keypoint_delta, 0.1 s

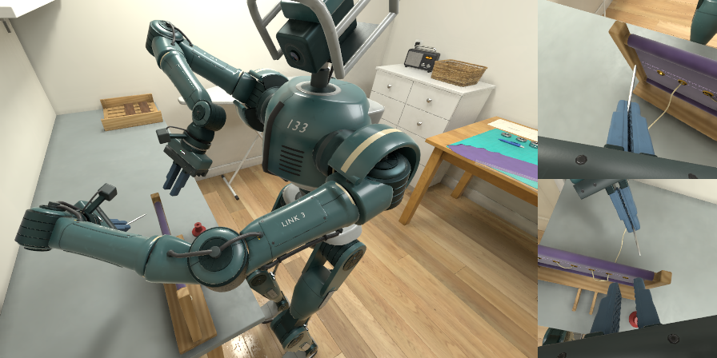R -233 412 499, -49 83 -28, -76 -25 60, 17. L -345 481 427, 7 73 68, 70 45 -55, 2. Base. Camera 685, 2 60 80, 100 -3 0

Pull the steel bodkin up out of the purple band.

R503545501501504509507508517 L498524506500501497511503495
